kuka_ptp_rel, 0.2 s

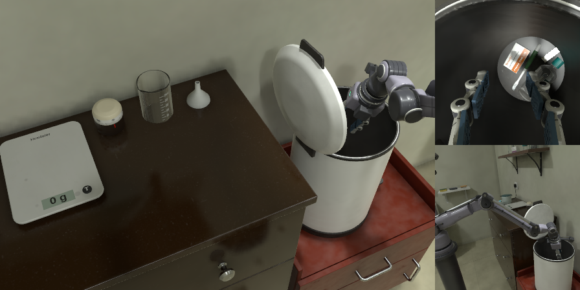R joints 19 72 130 11 72 19, 665 -183 296, 34 7 -94, -59 -76 -27, 51. Camera 13 454 1187, 61 -26 -75, -41 -91 -1

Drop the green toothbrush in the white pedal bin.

PTP_REL {A1 0.64, A2 -8.92, A3 3.06, A4 2.28, A5 -6.84, A6 -1.39}
